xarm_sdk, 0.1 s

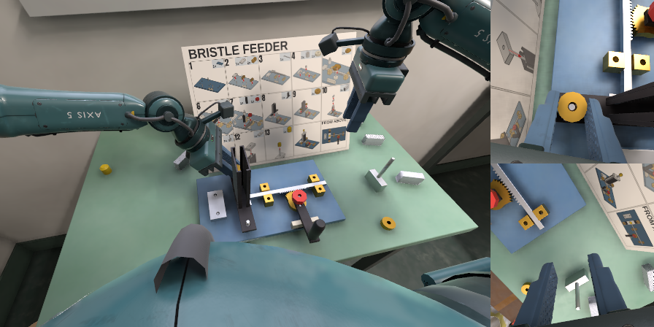R 400 -301 981, 0 0 -100, 94 -34 0, 32. L 423 -57 859, -7 -56 -82, -99 13 0, 27. Base. Head -12 50. Camera 105 -16 1256, 63 -13 -77, -21 -98 0
right.set_servo_cartesian([400.0, -300.7, 981.3, -179.8, 0.1, 69.9])
right.set_gripper_position(250)
left.set_servo_cartesian([422.6, -57.5, 858.5, -179.9, -34.7, -97.5])
left.set_gripper_position(207)
base.move(0.0, 0.0, 0.0)
head.move(-12.1, 49.9)

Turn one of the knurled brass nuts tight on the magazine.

right.set_servo_cartesian([400.0, -300.5, 981.5, -179.8, 0.1, 69.9])
left.set_servo_cartesian([423.1, -57.9, 858.5, -179.8, -35.0, -115.8])
left.set_gripper_position(0)
base.move(-0.1, 0.0, 0.0)
